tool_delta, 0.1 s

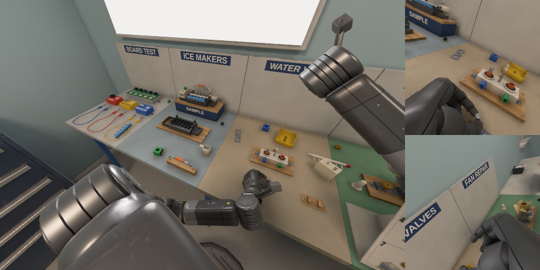R 376 202 413, 17 57 80, 98 0 -21, 26, tips 15 18 125, 15 76 126, 7 44 74, -9 40 66, -21 39 60. L 252 537 284, 78 57 25, 31 0 -95, 1, tips 15 -35 124, 16 -57 125, 7 -44 64, -10 -43 57, -22 -42 52. Base. Head 42 42. Camera 572, -2 69 72, 100 3 0

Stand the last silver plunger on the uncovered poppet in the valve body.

R500500500500500500501t500500500i500500500m500500499r500500499l500500500 L509500494500500500499t501489496i502511496m500499499r500500500l501500499 B500500500 E499500
